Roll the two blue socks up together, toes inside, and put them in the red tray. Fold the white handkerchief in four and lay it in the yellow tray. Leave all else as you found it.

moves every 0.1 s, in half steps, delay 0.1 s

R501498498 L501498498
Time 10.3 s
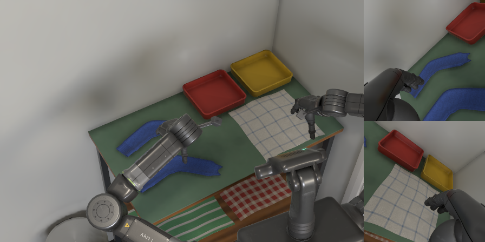C549 R600855555500600500462500593096t515488623i521606624m504606625r487607622l472604602e677785496 L499848527500600500538500408096t515512623i521394624m504394625r487393622l472396602e453828454

B503503503
B511512509
B521523517
B529533524
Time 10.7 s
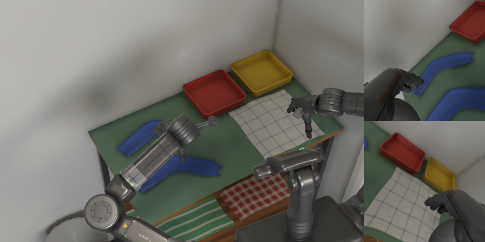C549 R595855557499600500461500592096t515488623i521606624m504606625r487607622l472604602e673785498 L494847526500600500540500408096t515512623i521394624m504394625r487393622l472396602e450828453

B535540529
B537542530
B535540529
B530534525
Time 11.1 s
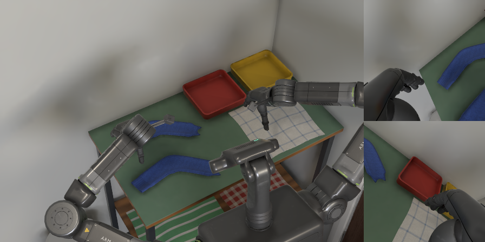C549 R558855565501600500452500588096t515488623i521606624m504606625r487607622l472604602e645785513 L461849526501600500548499412096t515512623i521394624m504394625r487393622l472396602e427828449

B523526520
B514515512
R507498498
hold
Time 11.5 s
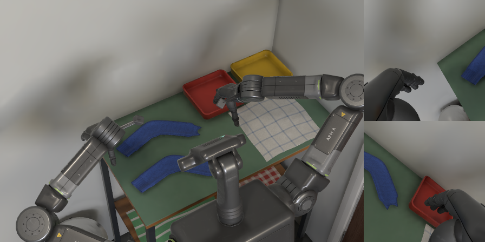C549 R538855568501600500448500585096t515488623i521606624m504606625r487607622l472604602e625785521 L443849524501600500552499415096t515512623i521394624m504394625r487393622l472396602e411828445

hold
hold
hold
hold
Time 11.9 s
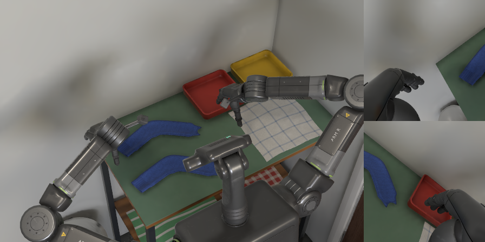C549 R541855568500600500448500586096t515488623i521606624m504606625r487607622l472604602e625785521 L445848524500600500552500415096t515512623i521394624m504394625r487393622l472396602e411828445

hold
hold
hold
hold
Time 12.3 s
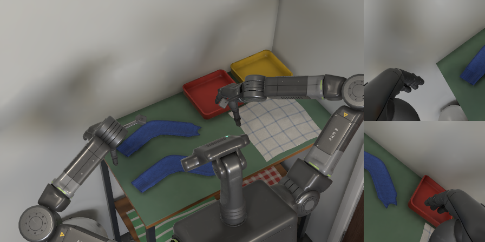C549 R540855568500600500448500586096t515488623i521606624m504606625r487607622l472604602e625785521 L445848524500600500552499415096t515512623i521394624m504394625r487393622l472396602e411828445

hold
R501488498e501492498 L501488496e503506505
R501470496502500501500e503476497 L502470494502500501500e508504508
R502452494e502460494 L504452495e514494510
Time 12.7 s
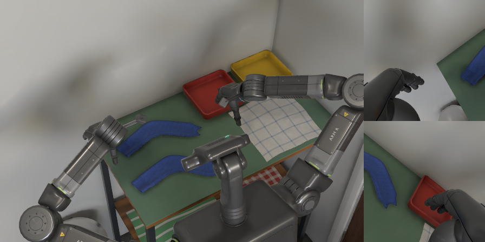C549 R540854568500600500448500586096t515488623i521606624m504606625r487607622l472604602e625784521 L445847524500600500552500415096t515512623i521394624m504394625r487393622l472396602e411829445

R502444494e500452494 L501444496e518488511
R501446496e498452493 L501448498e520484512
R500456500e495454496 L500458500e517482507
R500462500e494456498 L500462500e515482504
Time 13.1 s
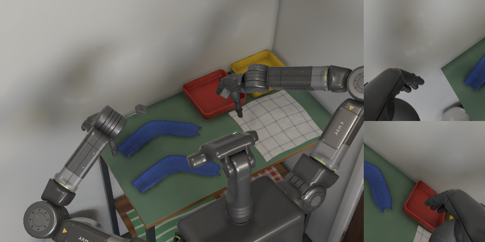C549 R541842567500600501448499586096t515488623i521606624m504606625r487607622l472604602e626775519 L445835523500600501552500415096t515512623i521394624m504394625r487393622l472396602e415826447

R498462499e494456498 L498462499e515482504
R498466499500500500500e494458500 L498468499e517488505
R500482500e492466506 L498484499498500499500e515500504
R500496500e495484505 Le512510508
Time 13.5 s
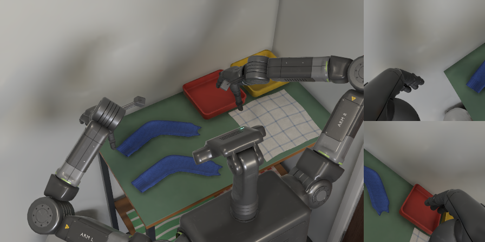C549 R540835568500600500448500586096t515488623i521606624m504606625r487607622l472604602e624766519 L445828524500600500552500415096t515512623i521394624m504394625r487393622l472396602e418822448

Re497500503 L500502500
hold
R501492498500500500500
R501494496
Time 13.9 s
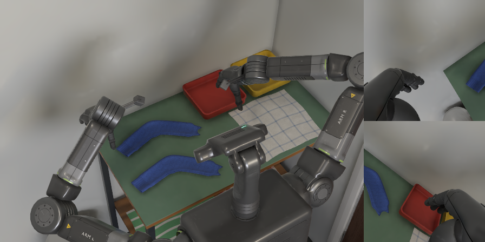C549 R540836568500600500448500586096t515488623i521606624m504606625r487607622l472604602e624764520 L445829524501600499552499415096t515512623i521394624m504394625r487393622l472396602e420824449

hold
R504494501
R511490507502502501500
R521486514503504503500
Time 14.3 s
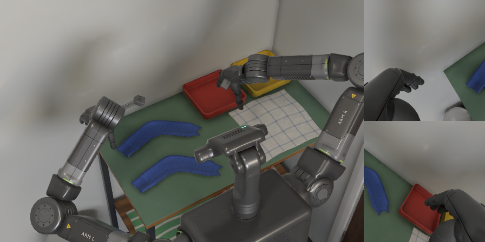C549 R541835569500600500448500586096t515488623i521606624m504606625r487607622l472604602e624764520 L445829524501600499552499415096t515512623i521394624m504394625r487393622l472396602e420824449

R532482519503506503500
R541478526503508503500e537524494
R548476530505508504500e546532492
R557476532505508504500e551538489
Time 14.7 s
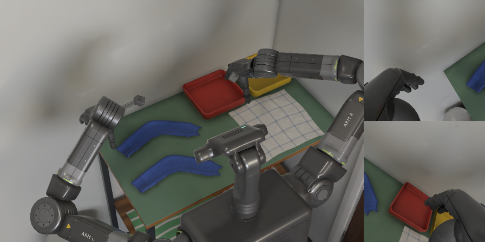C549 R548832574498600503453497588096t515488623i521606624m504606625r487607622l472604602e630767518 L445828524501600499552499415096t515512623i521394624m504394625r487393622l472396602e420824449

R566478533503510505500e553546488
R570482532503510505500e553554488
R574488533502510507500e553562488
R577496530500510506500e551572489
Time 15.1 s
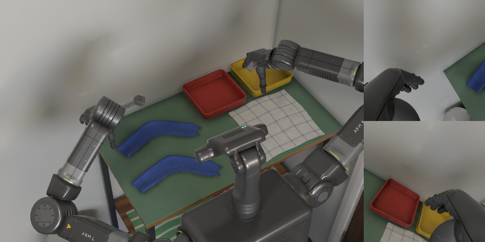C549 R562828582494600505459492591096t515488623i521606624m504606625r487607622l472604602e642777516 L445829524501600499552499415096t515512623i521394624m504394625r487393622l472396602e420824449

R576506525496508507500e546582492
R573518522494506507500e541594495
R564526518493502509500
R550538514492498508500
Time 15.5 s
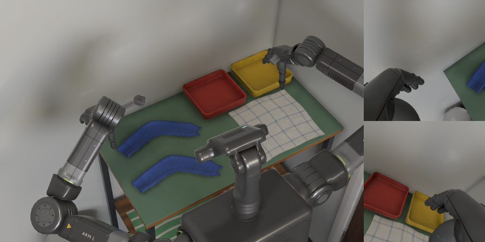C549 R579831588488599503465493593096t515488623i521606624m504606625r487607622l472604602e652796514 L445828524501600499552499415096t515512623i521394624m504394625r487393622l472396602e420824449

R535550510490494508500
R519558507490490508500e495608511
R503564505490484508500e481612517
R483568502490478506500e464610525
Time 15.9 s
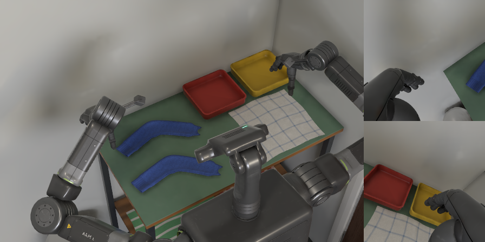C549 R585842590481598494459498591096t515488623i521606624m504606625r487607622l472604602e654819515 L445829524501600499552499415096t515512623i521394624m504394625r487393622l472396602e420824449

R463568498491474504500e451604528
R445564497493470504500e435598534
R430558499497468503500e424590535
R417554500502466501500e413578536
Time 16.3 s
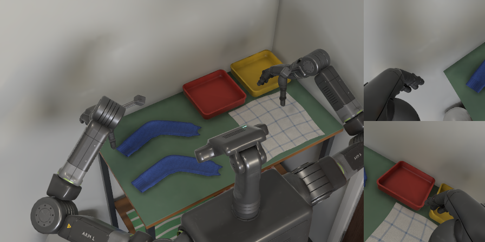C549 R576857590480597483441502581096t515488623i521606624m504606625r487607622l472604602e644842521 L445828524500600499552499415096t515512623i521394624m504394625r487393622l472396602e420824449

R409544500505464497500e407564535
R399534497507464498500e401552535
R392526493509464496500e398542532
R391514489511464497500e399530528
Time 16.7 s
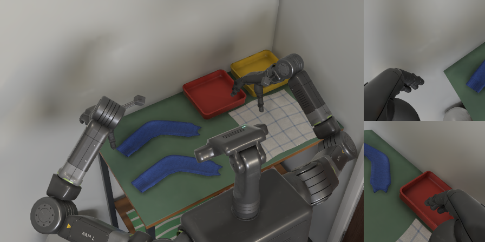C549 R555867590486597482422500562096t515488623i521606624m504606625r487607622l472604602e624857529 L445829524500600499552499415096t515512623i521394624m504394625r487393622l472396602e420824449

R392504485511464497500e401520527
R393498481514464495500e402512523
R400490479514466495500e408504518
R407484476514468495500e415498514
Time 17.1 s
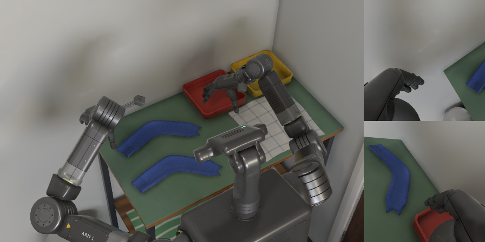C549 R533868587493599488408499539096t515488623i521606624m504606625r487607622l472604602e602862534 L445829524501600499552499415096t515512623i521394624m504394625r487393622l472396602e420824449

R418484475512472495500e425494510
R428482476511474497500e434492507
R439480479511478499500e445492505
R451482480509482498500e453492504
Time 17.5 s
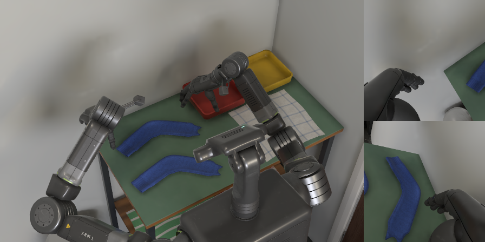C549 R514865582498600496401499517096t515488623i521606624m504606625r487607622l472604602e583860537 L445829524501600499552499415096t515512623i521394624m504394625r487393622l472396602e420824449

R465486484507488498500e465492501
R477490487504492499500e477494500
R489494493502496499500
hold
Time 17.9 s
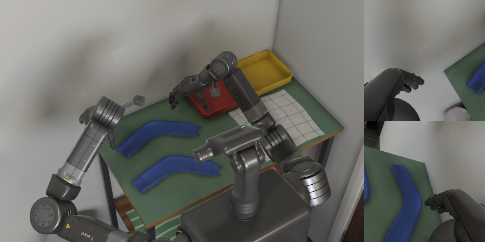C549 R508863580500600500400500510096t515488623i521606624m504606625r487607622l472604602e577859537 L445829524501600499552499415096t515512623i521394624m504394625r487393622l472396602e420824449

hold
R501498498
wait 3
R503496497
hold
hold
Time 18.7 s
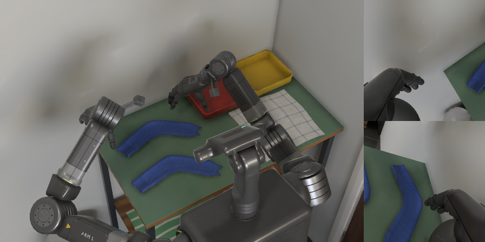C549 R508863580500600500400500510096t515488623i521606624m504606625r487607622l472604602e577859537 L445829524501600499552499415096t515512623i521394624m504394625r487393622l472396602e420824449

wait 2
Li501500500r500513502l500503502
Li502500500m501500500r500540494l502524507
R501496498 Li502500500m502500500r502561468l506556494
Lr503550450l507560465
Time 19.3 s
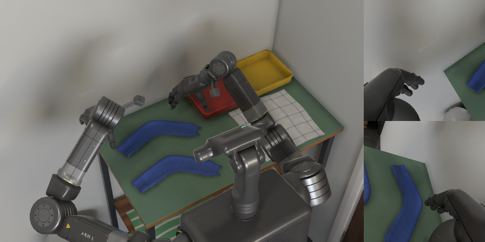C549 R508863580500600500400500510096t515488623i521606624m504606625r487607622l472604602e578859537 L445829524501600499552499415096t515512623i522395624m504394625r487411623l472403606e420824449

Lr502524457l504537454
Lr501505479l501509465
Ll500499486
Lr500499495l501499496
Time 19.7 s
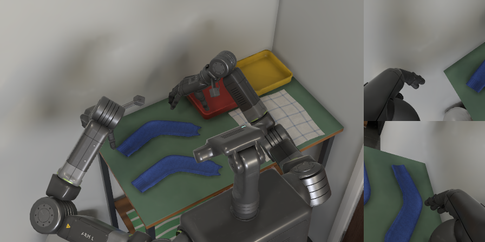C549 R508862580500600500400500510096t515488623i521606624m504606625r487607622l472604602e577859537 L445829524501600499552499415096t515512623i523394624m506394625r490461571l478462565e420824449

Ll501499498
Ri501500500r500487501l500497502 Lr500500498
Ri502500500m501500500r500460494l502476507 Lr500500499
Ri502500500m502500500r502439468l506444494
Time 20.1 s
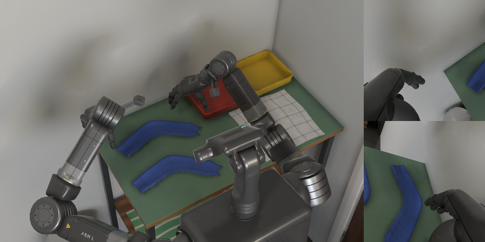C549 R508862580500600500400500510096t515488623i521606624m504606625r488603622l472604603e577859537 L445829524501600499552499415096t515512623i523394624m506394625r490460567l479461560e420824449

Rm502500500r503450451l507440465
Rr502476458l504464454
Rl501492468
Rr500500494l500501486
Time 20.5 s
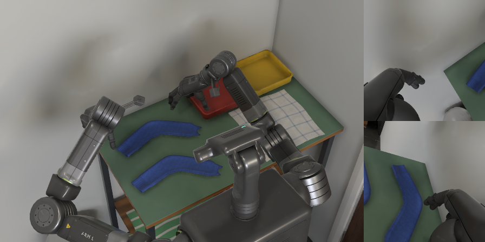C549 R508862580500600500400500510096t515488623i523606624m506606625r490540577l479538574e577859537 L445829524501600499552499415096t515512623i523394624m506394625r490460567l479461559e420824449

Rt500501500i500497501m500499500r500501494l501501494 Lt500499500i501503501m500501500
Rt500506501i500490501m500493500 L502500501t500494501i501510501m500507500
R501500498t500511501i500486501m500488500 L503504503500498500500t500488501i500514501m500512500e498494499
Rt500514501i501488500m500488500 L506512510t500486501i500512500m500512500e497488497
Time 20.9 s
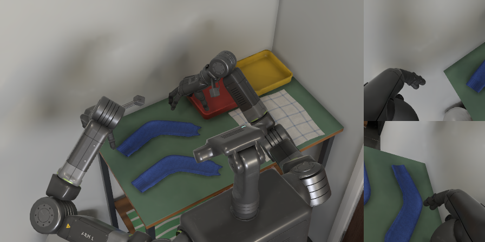C549 R508862580500600500400500510096t515490623i523601625m506604625r490540567l479539560e577859537 L445829524501600499552499415096t515510623i524399625m506396625r490460567l479461559e420824449

R501502498t500513500i501489500m500488500 L506518516500496500500t500488500i500511500m500512500e497486497
R501502498t500512500i500489500m500488500 L509524521502494501500t500489500i500511500m500512500e501486502
R501506496t500513500i500489500m500488500 L511532526502492501500t500487500i500511500m500512500e507496512
R501506496t500513500i500489500m500488500 L512536530500492500500t500487500i500511500m500512500
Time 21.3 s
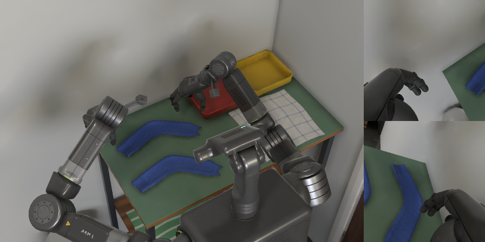C549 R508863580500600500400500510065t515506624i524585626m506588625r490540567l479539559e578859537 L446833528501600500555499416065t515494624i524415626m506412625r490460567l479461559e419821449

R501506498t500511500i500495500m500488500 L513540535500492500500t500489500i500505500m500512500
R501504498t500502500i500494500m500495500 L513538535502492501500t500497500i500506500m500505500
R501506496499498502500t500502500m500496500 L513538535502492501500t500498500m500504500
R501506496t500499500i500499500m500499500 L513538535500492500500t500501500i500501500m500501500
